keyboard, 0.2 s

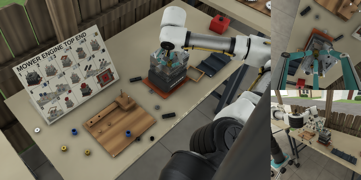R 151 814 801, 8 96 28, -66 -16 74, 29, tips 0 -20 199, 18 11 200, -18 10 200. Base. Camera 1024, 0 79 62, 100 0 0

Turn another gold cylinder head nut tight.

> k2 q23 l7 x1
